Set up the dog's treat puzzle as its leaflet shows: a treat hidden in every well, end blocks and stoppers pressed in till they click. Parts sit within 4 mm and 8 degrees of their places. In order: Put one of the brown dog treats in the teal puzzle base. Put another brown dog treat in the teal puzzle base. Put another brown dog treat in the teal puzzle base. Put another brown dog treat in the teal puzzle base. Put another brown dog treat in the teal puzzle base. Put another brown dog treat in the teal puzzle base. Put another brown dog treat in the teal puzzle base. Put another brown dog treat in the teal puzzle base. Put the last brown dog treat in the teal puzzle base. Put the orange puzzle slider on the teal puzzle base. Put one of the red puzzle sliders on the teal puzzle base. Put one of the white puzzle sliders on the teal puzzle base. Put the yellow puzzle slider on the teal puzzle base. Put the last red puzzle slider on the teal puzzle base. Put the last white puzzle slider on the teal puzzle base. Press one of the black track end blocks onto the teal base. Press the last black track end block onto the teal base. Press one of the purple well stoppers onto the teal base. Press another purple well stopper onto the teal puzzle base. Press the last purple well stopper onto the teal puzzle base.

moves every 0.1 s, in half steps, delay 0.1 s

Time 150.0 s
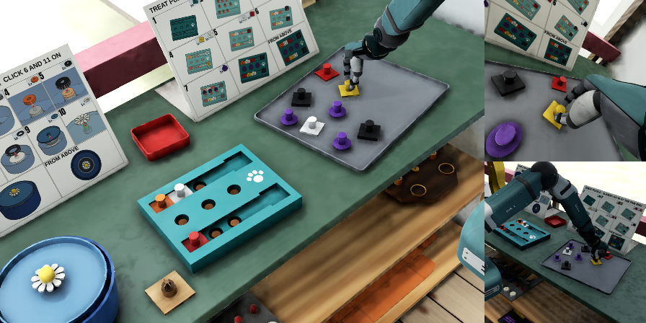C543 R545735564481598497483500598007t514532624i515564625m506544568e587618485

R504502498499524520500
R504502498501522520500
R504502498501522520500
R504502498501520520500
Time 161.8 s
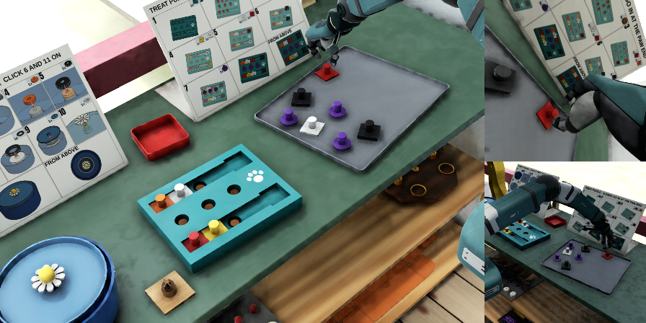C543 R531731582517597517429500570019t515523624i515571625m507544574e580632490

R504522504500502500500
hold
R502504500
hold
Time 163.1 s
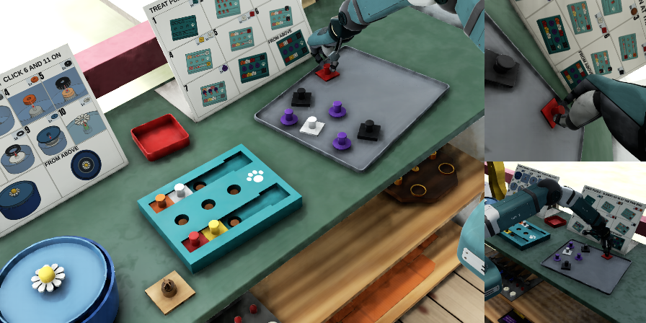C543 R532735583517597517429500571009t515529624i515562626m507544574e580635491

Rt500505499i501496499
Rm500500497
Rm500500497
hold
R500500500498506504500
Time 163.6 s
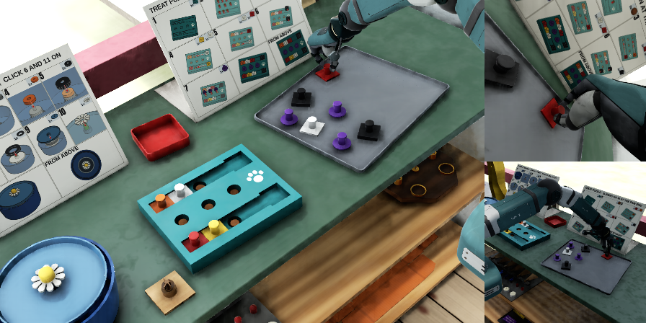C543 R532735583517597517429500571008t515530624i516562626m507544570e580635491

R502500502491516509500
R502500504487524513500
R502500504487526515500
R504500502489526515500
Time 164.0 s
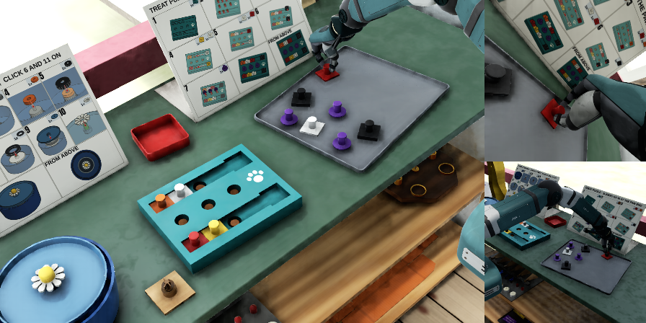C543 R532735583511599508439500579008t515530624i516562626m507544569e581636491

R504500502491528517500
R504500502491528517500
R504500502491528517500
R504500500493528518500
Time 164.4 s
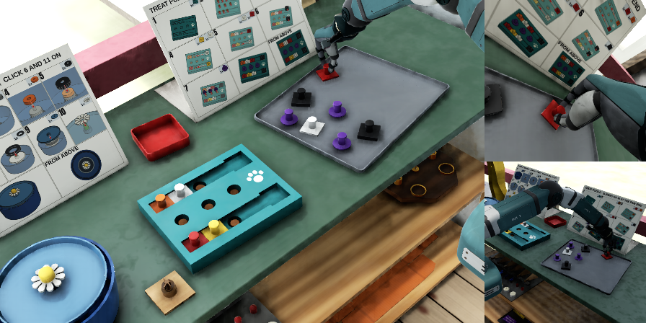C543 R533735584497600499460500592008t515530624i516562626m507544569e582636492

R504500500493526518500
R504500500495526518500
R504500500497526520500
R504500500497526520500
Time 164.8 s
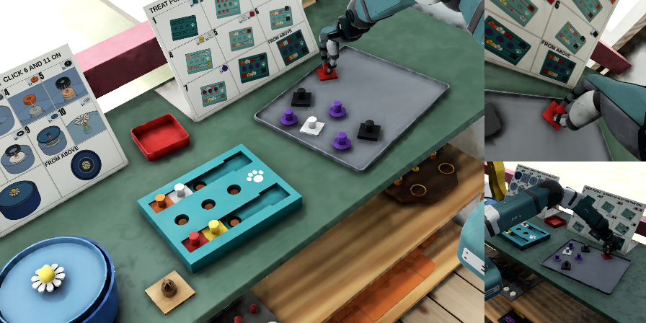C543 R533735583485599496477500597008t515530624i516562626m507544569e583635492

R504500500497524520500t502504500i500496499m500500499
R504502498497524520500
R504502498499522520500
R502488498499514514500
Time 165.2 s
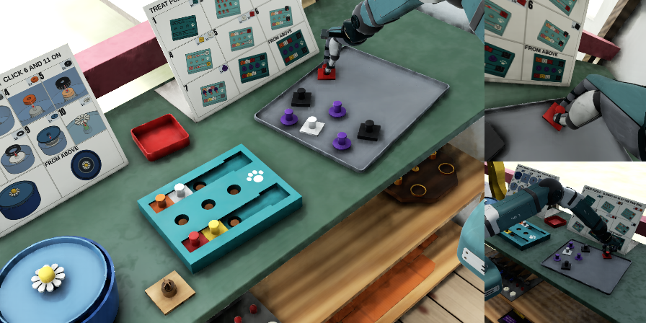C543 R533735583469595498495500600008t516530625i515562626m507544568e584633492

R500464498500502502500
R487446485500490494500
R471442460501480488500
R458454441501474484500
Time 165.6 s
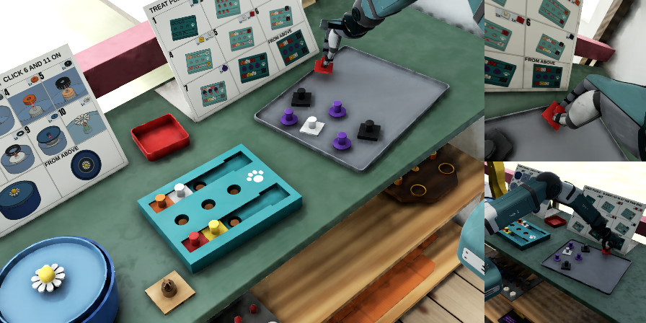C543 R531727581469595498494500600008t516530625i515561626m507544568e584628489

R449476430501470484500
R445492426503468484500
R441500422503468486500
R438500415503472490500
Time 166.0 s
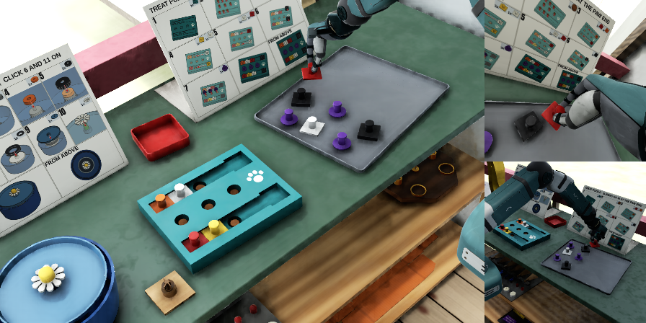C543 R521722565481598495471500596008t516530625i515561626m507544568e580619482

R436498411500478496500t499504499
R438500411498482498500
R438500411500482500500
R436500409500482500500
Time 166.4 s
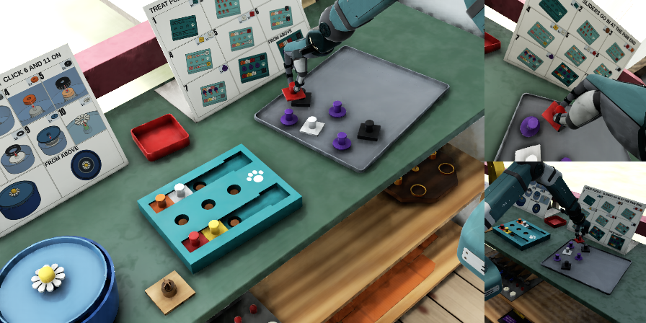C543 R508722546485599493456500590008t515530625i515561626m507544568e575614475

R436500411498482500500
R438500411498482500500
R438500409500482500500
R438500409500482500500
